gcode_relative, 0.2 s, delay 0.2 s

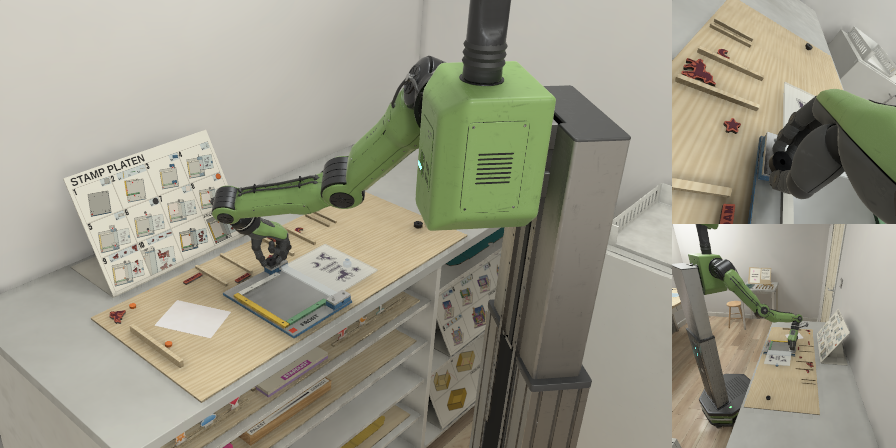R 368 -507 52, -2 -5 -100, -92 -40 3, 18, tips 14 30 124, 24 63 125, 6 63 125, -10 42 56. Base. Camera 425 1130 1067, -12 -87 -49, -99 12 2

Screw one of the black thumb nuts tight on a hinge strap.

G91 G1 X-0.3 Y0.3 Z0.4 A-0.2 B0.1 C-0.6 S3.0
M100 (middle) 0.4 -1.4 -0.1
